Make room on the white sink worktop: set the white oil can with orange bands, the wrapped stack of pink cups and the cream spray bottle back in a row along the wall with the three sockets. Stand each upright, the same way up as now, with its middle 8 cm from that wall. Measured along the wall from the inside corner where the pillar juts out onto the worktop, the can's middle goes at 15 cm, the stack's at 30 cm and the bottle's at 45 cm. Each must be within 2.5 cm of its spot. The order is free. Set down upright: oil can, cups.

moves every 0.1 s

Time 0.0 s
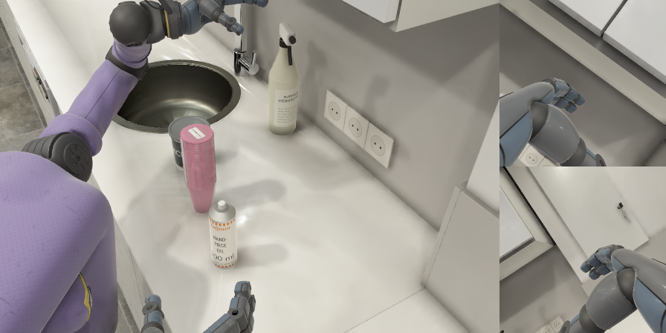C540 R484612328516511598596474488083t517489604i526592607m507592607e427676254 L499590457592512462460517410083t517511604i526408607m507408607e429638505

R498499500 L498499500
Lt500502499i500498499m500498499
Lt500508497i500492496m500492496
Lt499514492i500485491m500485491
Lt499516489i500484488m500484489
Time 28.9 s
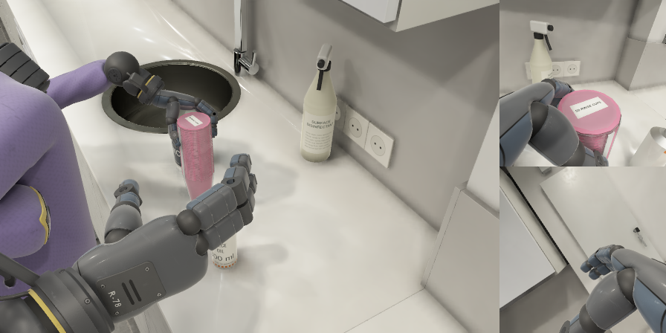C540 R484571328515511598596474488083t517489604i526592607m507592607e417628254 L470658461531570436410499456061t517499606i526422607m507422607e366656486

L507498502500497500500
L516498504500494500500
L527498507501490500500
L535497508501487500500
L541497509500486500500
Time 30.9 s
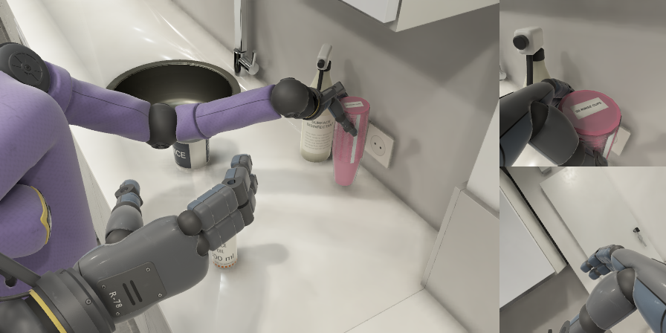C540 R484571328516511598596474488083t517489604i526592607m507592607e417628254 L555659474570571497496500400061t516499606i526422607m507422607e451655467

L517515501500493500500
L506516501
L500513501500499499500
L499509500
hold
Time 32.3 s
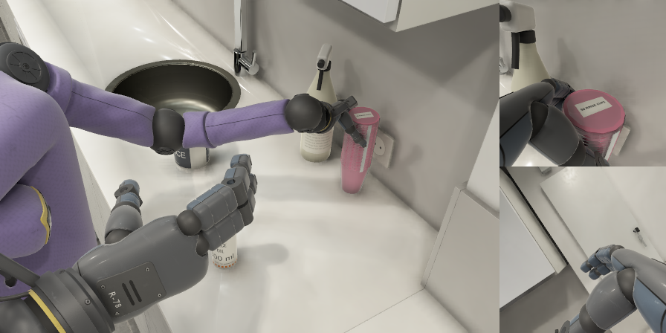C540 R484571327515511598596474488083t517489604i526592607m507592607e417628254 L558666474571571501500500400070t517503606i526418607m507418607e455655461

L497497500t500509499i500489500m500489500
L490494499
L482491498500502500500
L473490496500505500500e481509519
L465491493499509500500t500496501i500505500m500505500
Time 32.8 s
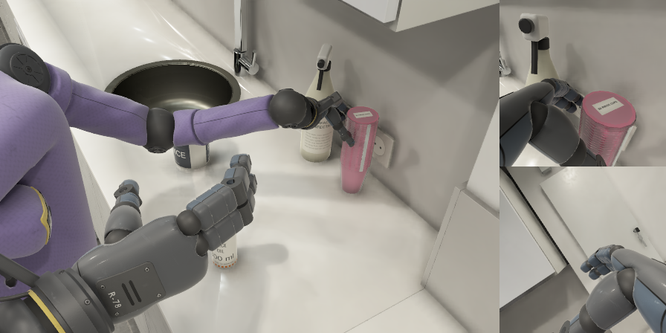C540 R484571327515511598596474488083t517489604i526592607m507592607e417628254 L550663473571571497495500400083t517511604i526408607m507408607e450658466

L462495490499513500500
L462499488500516500500t499496501
L463502486500518499500t499495501i500504500m500504500
L465502484500518499500t500495501i500502500m500501500
L466503483499518500500t500491501i500504500m500502500e465500523
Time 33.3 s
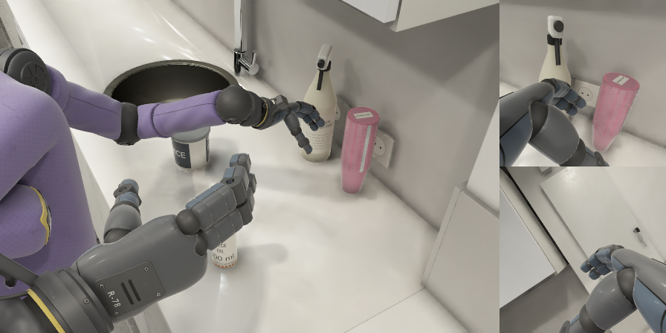C540 R484571328515511598596474488083t517489604i526592607m507592607e417628254 L530663466567570475465500406073t517503606i526415607m507415607e430663480

L468503483499518500500t500498500i500501500e466496522
L468504483500518499500t500495501i500505500m500503500
L468504482500518499500t500501500i500502500m500501500
L468504482500518500500t500503499i500501500
L468504482500518500500i500499500
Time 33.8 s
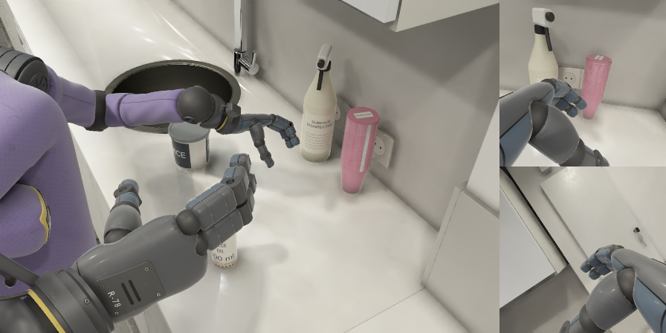C540 R484571328515511598596474488083t517489604i526592607m507592607e417628254 L513666456555569454436500423068t517501606i526417607m507417607e411661490

L468505481499517500500
L468505480499517500500t500501500e471489512
L468504480500518499500
L467504480500518499500
L467504479500517500500
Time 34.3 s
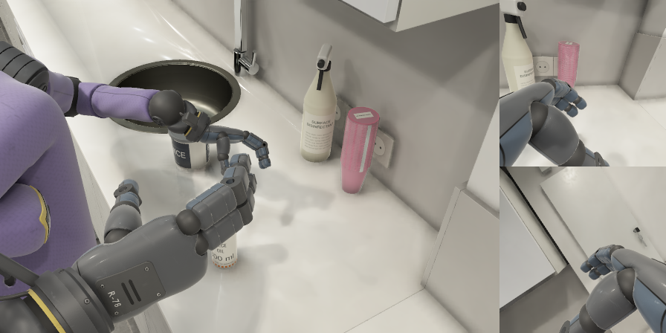C540 R484571328515511598596474488083t517489604i526592607m507592607e417628254 L495669445538568438415500448071t517503606i526417607m507417607e395655495

L468504479500517500500
L471504481500516500500
L475503484500514500500
L481502487500510500500
L487501491500507500500
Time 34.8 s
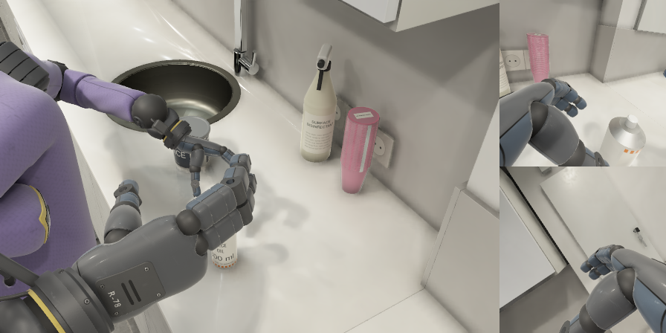C540 R484571327515511598596474488083t517489604i526592607m507592607e417628254 L482671436522569431405500470071t517503606i526417607m507417607e387647500

L493500495
L497499499
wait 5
L499499500
hold
hold
L501504494
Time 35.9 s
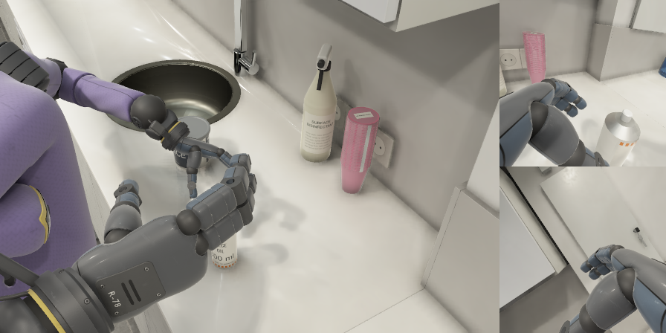C540 R484571328515511598596474488083t517489604i526592607m507592607e417628254 L481671435520568430404500472071t517503606i526417607m507417607e386646500

L503509487
L505512481500501499500
L505513478
L504512479e513520488
L503509482t500496500i500504500m500504500e511517489
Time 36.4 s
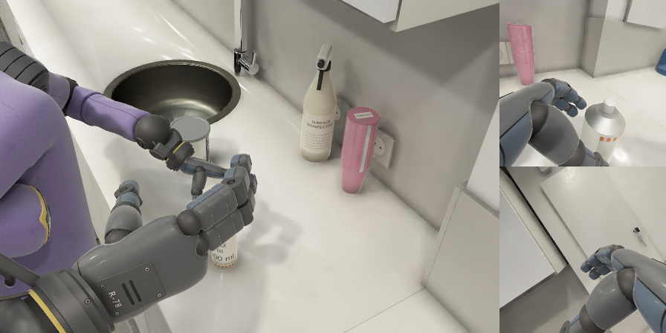C540 R484571327516511598596474488083t517489604i526592607m507592607e417628254 L484678426520568430404501473071t517503606i526417607m507417607e392656495

L502507487t500495501m500502500e508513490
L501504490t500497500m500503500e506509492
L500501495t500494500i500505500m500502500
Lt500500499i500501500
L499499500t500494500i500506500m500503500
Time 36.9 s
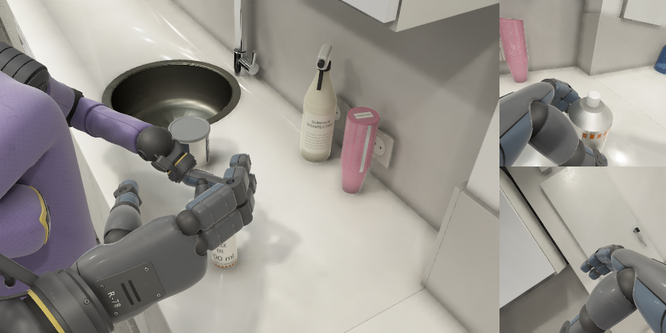C540 R484571327515511598596474488083t517489604i526592607m507592607e417628254 L485680421520568430404500473060t517497606i526421607m507421607e394660492

Lt500498500i500504500m500504500
Lt500496500i500505500m500505500
Lt500497500i500505500m500505500
Lt500497500i500505500m500505500
Lt500497500i500505500m500505500
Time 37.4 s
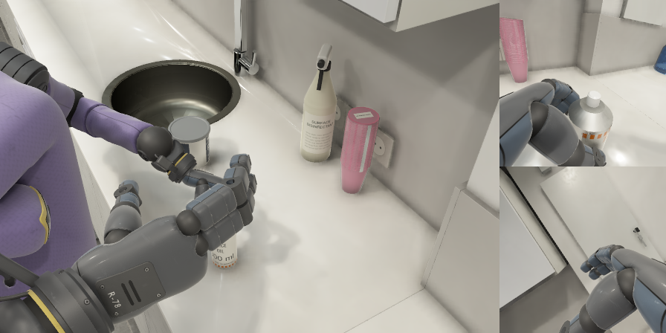C540 R484571327516511598596474488083t517489604i526592607m507592607e417628254 L485680421520568430404500473050t517493606i526427607m507427607e394660492

Lt500501500i500501500m500500499
Lt500492499i500505499m500502499
Lt501484498i500510498m500505499
Lt501478497i500514497m500507499
Li500514497m500507499
L499495500t501478497i500517497m500510499
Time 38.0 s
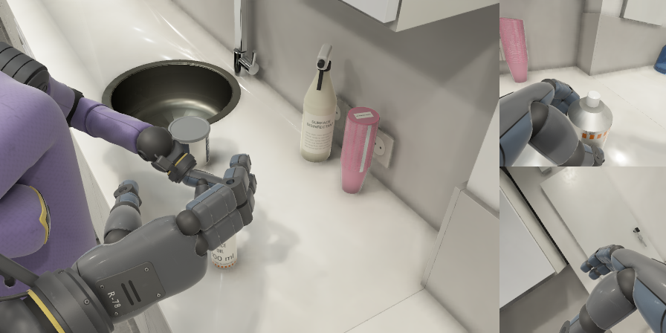C540 R484571327516511598596474488083t517489604i526592607m507592607e417628254 L485680421520568430404500473046t517490606i526429606m507429606e394660492

L499490500
L499484500
L499479500
L499481500
hold
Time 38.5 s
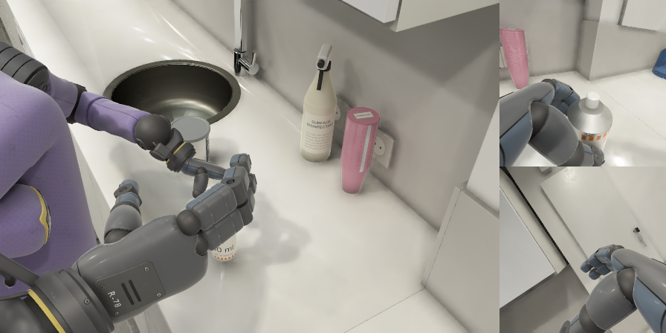C540 R484571327516511598596474488083t517489604i526592607m507592607e417628254 L485673421520568430404500473045t516491606i526430607m507430607e396658493

hold
L498498500
hold
L503498501500498500500
L511498504500495500500
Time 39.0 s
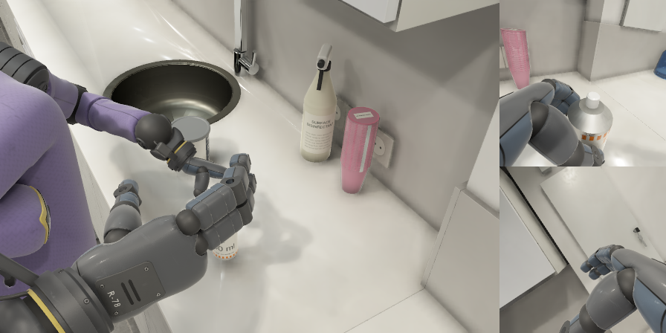C540 R484571328516511598596474488083t517489604i526592607m507592607e417628254 L486673422522568430404500471045t516491606i526430607m507430607e397658493

L522497507500492500500
L533497510500488500500
L539496511500486500500
L542496512500485499500
L544496512500484499500e533515477
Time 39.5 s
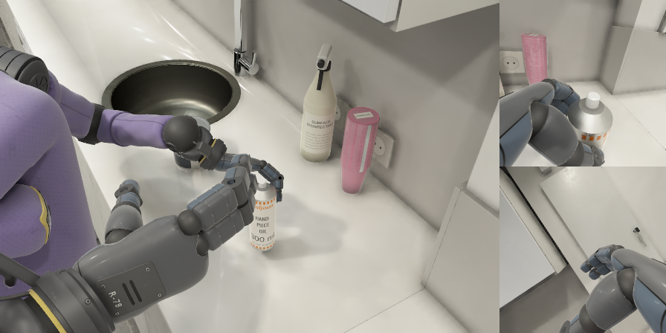C540 R484571328516511598596474488083t517489604i526592607m507592607e417628254 L507672427538568437414500449045t516491606i526430607m507430607e408666485

L543496511500483500500e535513475
L543496511500483500500t503477496e535510472
L543496510500483499500e535508471
L543497510500483499500
L544498510500483500500
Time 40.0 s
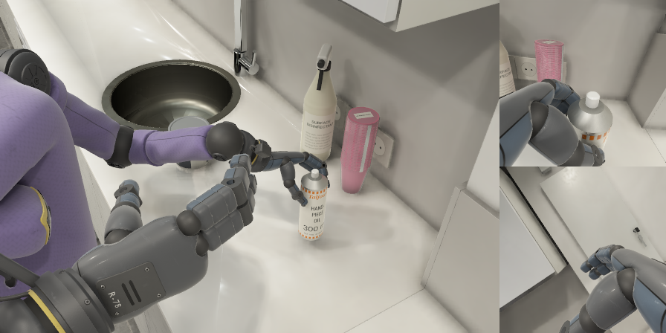C540 R484571327516511598596474488083t517489604i526592607m507592607e417628254 L532672433555568452434500425045t517491606i526430607m507430607e427671470

L544497509500483500500
L543497508500484499500
L543497509500483499500
L542497509500483500500e537483469
L542498508499483500500e538477470
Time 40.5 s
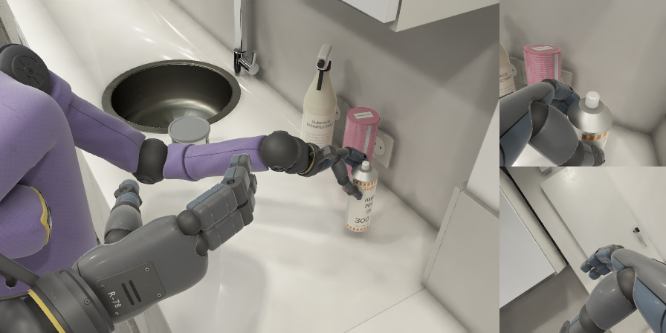C540 R484571327516511598596474488083t517489604i526592607m507592607e417628254 L557672438567568471461500408045t517491606i526430607m507430607e447667452

L541498509500484499500
L537500508500485499500
L530504506500488500500
L524508505500490500500
L516512505500493499500
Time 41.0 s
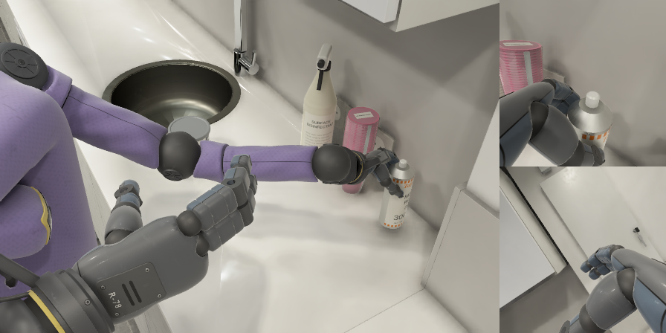C540 R484571327516511598596474488083t517489604i526592607m507592607e417628253 L575675442572568488483500401045t517491606i526430607m507430607e463652438

L507515503
L501513501500499500500
L498509501
L498503501
hold
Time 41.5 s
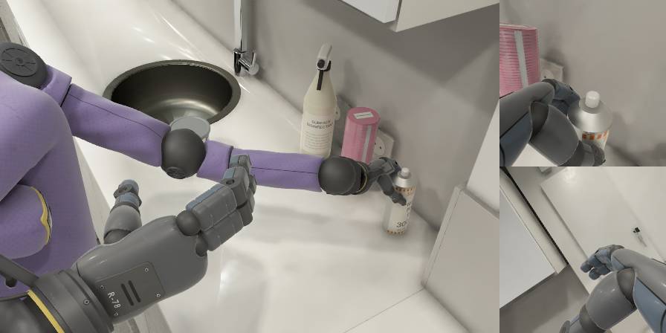C540 R484571327516511598596474488083t517489604i526592607m507592607e417628253 L576681442573568489485500401045t518491606i526430607m507430607e466648435

L498499500
hold
Lt501481497i500514497m500508498
Lt500492499i500506499m500503499
Lt500501500i500499500m500499500
Lt500502500i500497500m500497500
Lt500504500i500495500m500495500
Lt500513500i500486500m500486500
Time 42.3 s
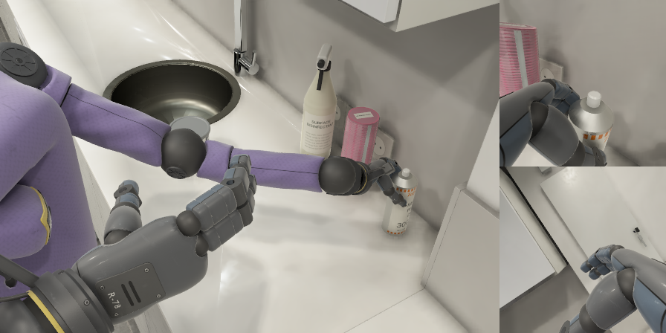C540 R484571327516511598596474488083t517489604i526592607m507592607e417628253 L576681442572568489485500401051t518494606i526427607m507427607e466648435

Lt499513499i500488500m500489500
Lt499508500i500492500
Lt499501500i500498500
Lt500498500
hold
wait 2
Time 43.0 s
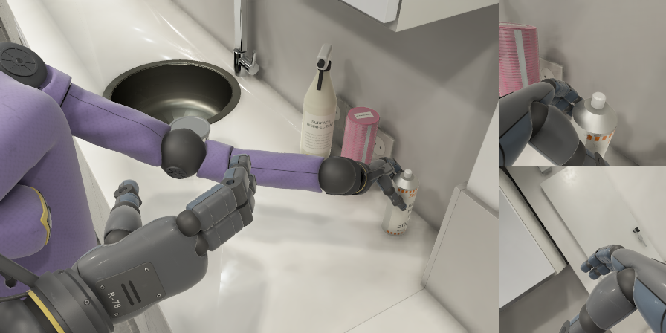C540 R484571327515511598596474488083t517489604i526592607m507592607e417628254 L576681442572568489485500401071t517503605i526416607m507416607e466648435

L493495501
L486491502
L478488502500499500500
L472485501500498500500
L466484498500495500500
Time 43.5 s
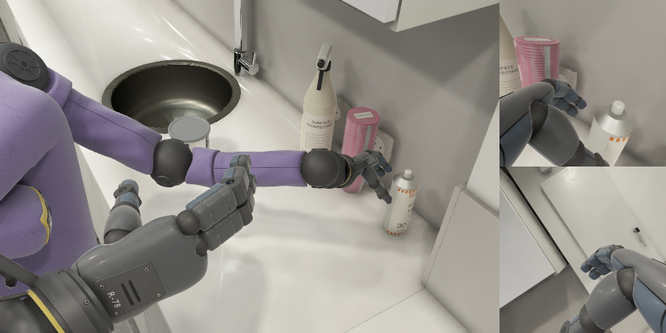C540 R484571327515511598596474488083t517489604i526592607m507592607e417628254 L566676443573568491487500401072t517503605i526416607m507416607e459657439

L460485495500491500500e482520504
L458486492500489500500
L458487491500489500500
L463488491500489500500
L468490493500491500500
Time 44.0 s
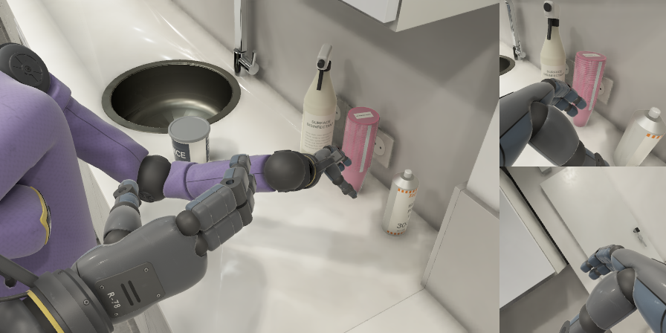C540 R484571327515511598596474488083t517489604i526592607m507592607e417628254 L546669439573568505506500400072t517503605i526416607m507416607e450667439

L476492495500493500500
L482494496500495500500
L490497498500497500500
hold
L499499500
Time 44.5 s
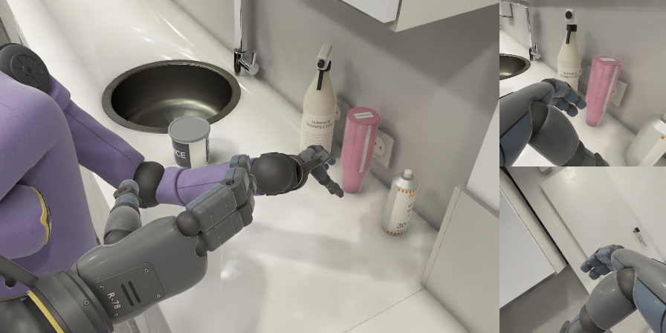C540 R484571327515511598596474488083t517489604i526592607m507592607e417628254 L539668438572568509513500401072t517503605i526416607m507416607e447670437

L499498500
hold
hold
hold
hold
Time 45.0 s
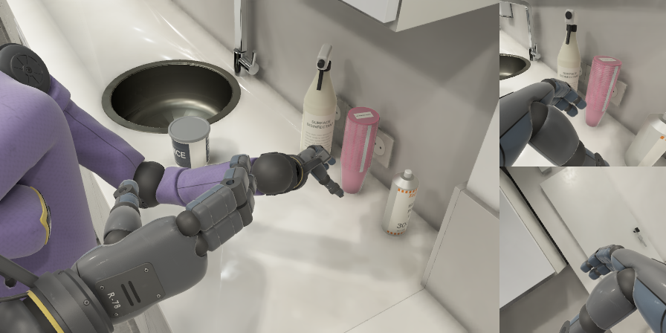C540 R484571327515511598596474488083t517489604i526592607m507592607e417628254 L539668438573568509513500401072t517503605i526416607m507416607e447670437

done
